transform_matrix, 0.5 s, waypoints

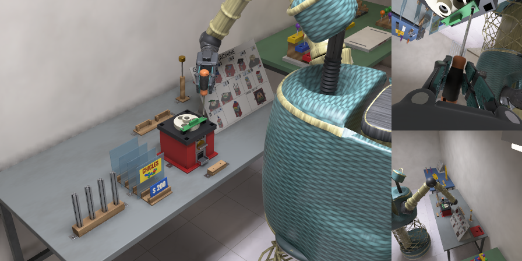R 579 -192 304, -44 82 -37, -88 -47 1, 32. Base. Camera -346 1160 1191, 48 -68 -55, -81 -58 0
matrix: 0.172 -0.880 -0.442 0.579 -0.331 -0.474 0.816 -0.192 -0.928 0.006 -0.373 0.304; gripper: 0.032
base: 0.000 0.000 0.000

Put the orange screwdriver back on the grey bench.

matrix: 0.207 -0.819 -0.535 0.581 -0.317 -0.574 0.755 -0.191 -0.926 0.013 -0.378 0.310; gripper: 0.022
